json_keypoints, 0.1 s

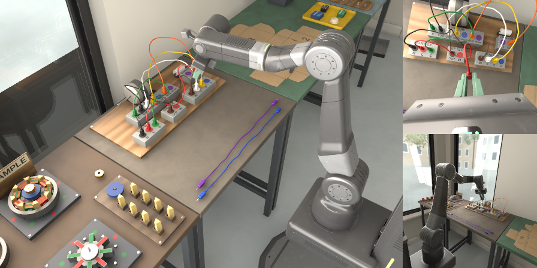R 646 -21 1031, 39 -5 -92, 21 -97 15, 11. Base. Camera -49 845 1839, 44 -55 -71, -80 -60 -3
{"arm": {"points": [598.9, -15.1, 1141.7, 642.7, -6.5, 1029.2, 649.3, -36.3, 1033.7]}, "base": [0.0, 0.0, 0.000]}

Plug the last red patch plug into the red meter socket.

{"arm": {"points": [598.0, -0.9, 1137.0, 658.7, 7.0, 1033.3, 661.5, -12.7, 1035.3]}}
